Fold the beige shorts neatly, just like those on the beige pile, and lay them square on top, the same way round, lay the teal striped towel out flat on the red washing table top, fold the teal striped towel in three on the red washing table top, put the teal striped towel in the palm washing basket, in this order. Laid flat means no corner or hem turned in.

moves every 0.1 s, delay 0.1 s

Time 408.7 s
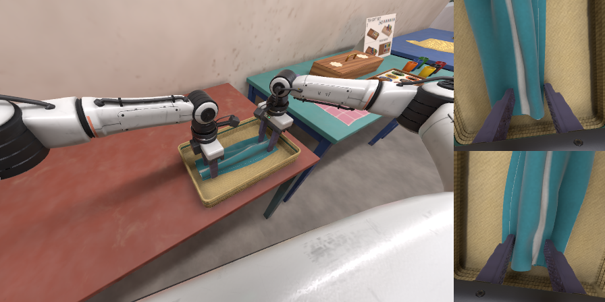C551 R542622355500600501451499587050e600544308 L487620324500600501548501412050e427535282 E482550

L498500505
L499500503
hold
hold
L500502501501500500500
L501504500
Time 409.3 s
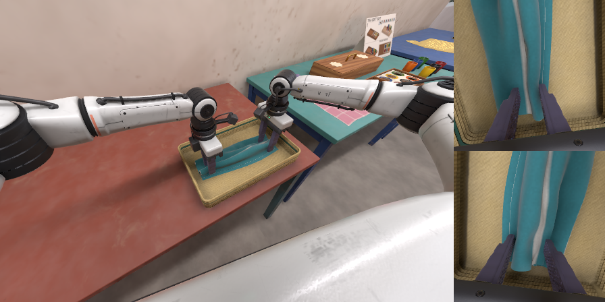C551 R542622355500600501451499587050e600544308 L486620326500600500548500412032e428536282 E482550

L500503500
hold
hold
hold
L500501500
R500503500 L500502500
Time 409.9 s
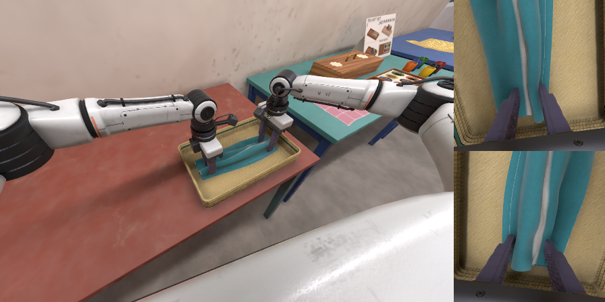C551 R542622355500600501451499587050e600544308 L486621326500600501548501412032e428536282 E482550

L500504500
L500504500
R500504499 L500504500
hold
hold
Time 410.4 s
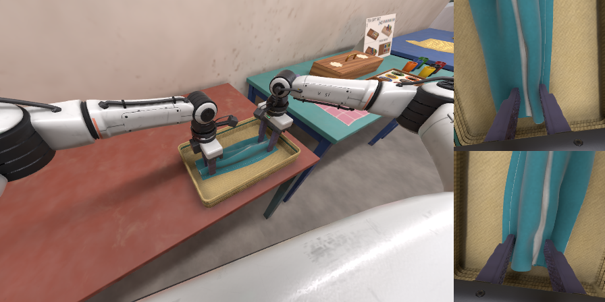C551 R542622355500600501451499587050e600544309 L486622327500600502548502412032e428537282 E482550

hold
hold
L500503500
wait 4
R500503500498499500518 L501503499500500500520
L502503497
R500504499499500500500 L502503497
hold
hold
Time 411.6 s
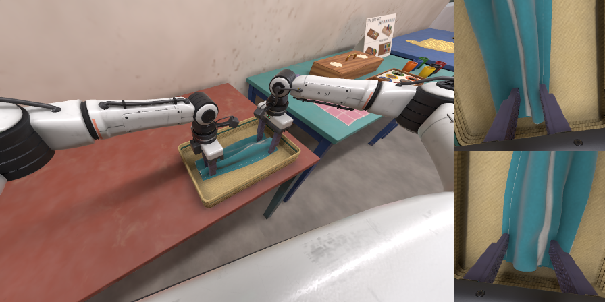C551 R542622355500600501450499587068e600544309 L486622326499600502548503412032e428537282 E482550

hold
hold
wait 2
R501501500501500501500 L500501500501500501500
R500498499502500502500 L500498500503500502500
R500496499503500503500 L500496500504500502500
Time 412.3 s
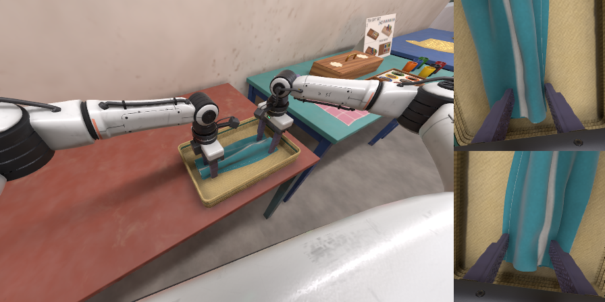C551 R542622355499600502450498587068e601544308 L487622325498600503548503413052e428536282 E482550

R500495500504500503500 L500495500504500502500
hold
R500499500
L500500500500500500500
hold
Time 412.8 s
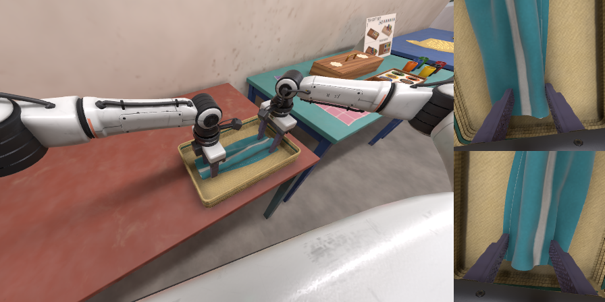C551 R542620355496600507451492587068e605544306 L486620325496600508548509413052e428534282 E482550

R500500500
hold
R500500501500501500505 L500500501500500500511
R499500501 L499500502
R498500502 L498500503
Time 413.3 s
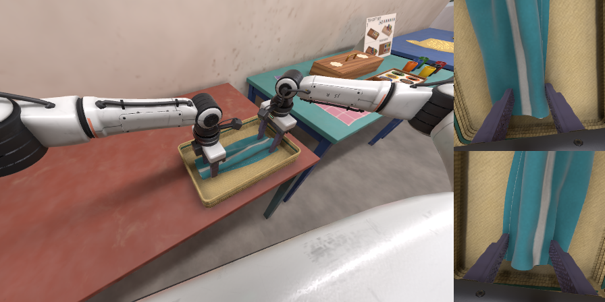C551 R542620355496600507451492587068e604544306 L486620326495600508548509413052e428534282 E482550

R498500504 L497500504
R498499504501500500500 L497500505501500501500
R498499504 L497499506
R498499503 L498499505
R498499503 L498500504
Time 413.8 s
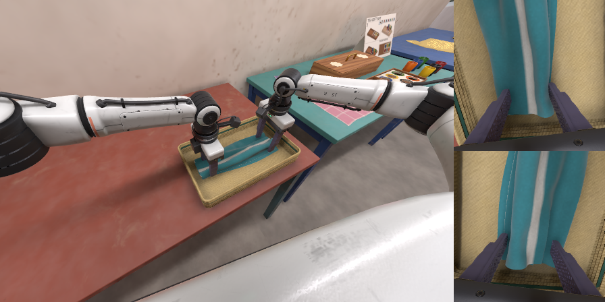C551 R541620357496600507451491587073e603544307 L485620328495599509548511413063e428534282 E482550

hold
hold
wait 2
R500502500498500499500 L500501501498500498500
R500504500496500498500 L500503501496500497500
R499504500495500497500 L499504501495500497500
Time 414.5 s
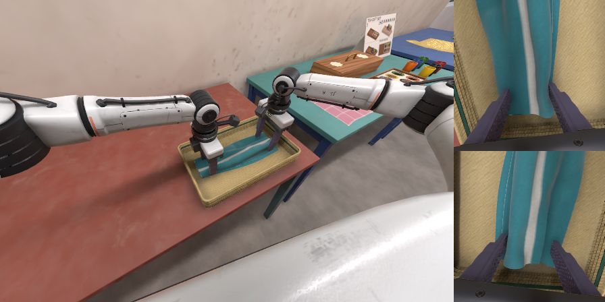C551 R541620358496600506451493587073e602544307 L484620329496600508548509413063e428535282 E482550

R500504500496500497500 L500503500495500497500
R500502500498500499500 L500501500497500498500
R501501499499500500500
hold
R500500500 L500501500
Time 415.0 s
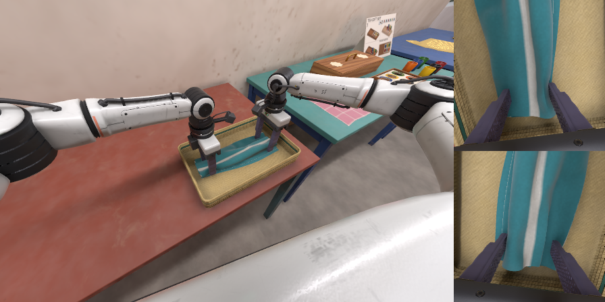C551 R541621357499600500451500587073e598544310 L484621329500600501548501412063e428537282 E482550

hold
hold
hold
R500501501 L500501500
R500503501 L500502500
R500504500 L500504500
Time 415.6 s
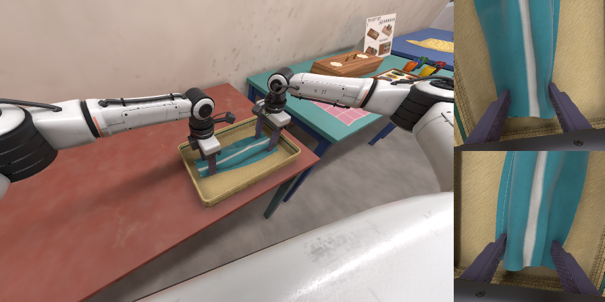C551 R541621358499600500451499587073e598544310 L484621329500600501548501412063e428538282 E482550

R500504499 L500504500
R500504499
L500503500499500500500
R500504500
L500504500
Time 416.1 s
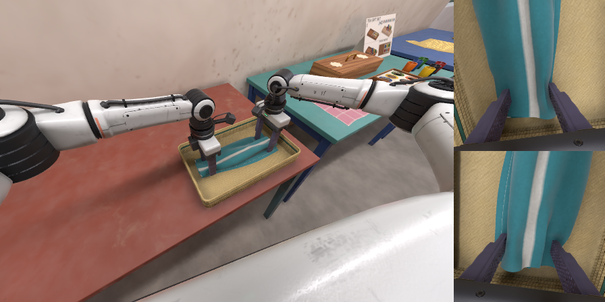C551 R541622358500600501451499587073e598545310 L484622329500600501548501413063e428538282 E482550

hold
hold
R500505500
L500503499
hold
R500504499
L500504500
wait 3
R500505500501500500500 L500503500500500500500
R500505500501500501500 L500503500501500500500
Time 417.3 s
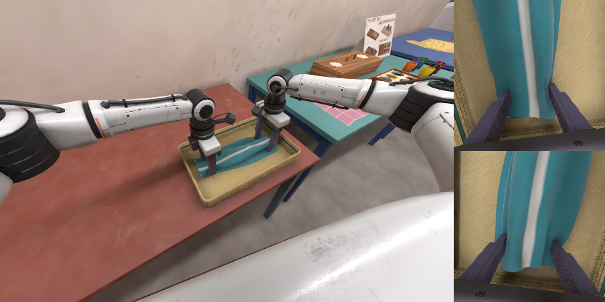C551 R541622358500600501451499587073e598545310 L484622330499600502548502413063e428538282 E482550

hold
R500504500
L500503500499500500500
hold
hold
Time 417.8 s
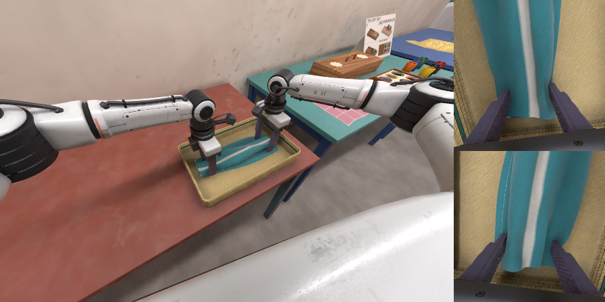C551 R541622358499600501451499587073e598545310 L484622330499600503548503413063e428538282 E482550

hold
R500505500501500501516 L500504499500500500518
L501504497
R500504500
R500505500500500500500 L501504498
L500504499499500500500
